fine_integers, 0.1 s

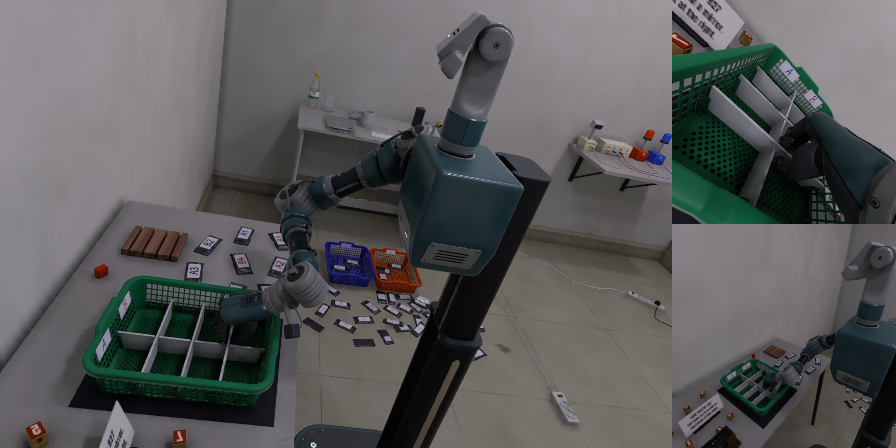R 422 88 42, 17 -12 -98, 98 7 17, 0, tips 14 39 124, 23 53 125, 3 52 125, -10 43 56, -22 42 51. Base. Camera 371 823 784, -13 -86 -49, -98 4 21
42182,8842,4208,20079,21391,512,0,1377,3888,12406,2301,5295,12516,269,5191,12508,-995,4302,5615,-2209,4158,5072,0,0,0

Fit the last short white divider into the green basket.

42162,8766,3391,20062,21391,476,14,1556,5770,11640,2129,4431,12190,469,3891,11808,-1005,4322,5611,-2152,4174,5136,-1,-2,-1
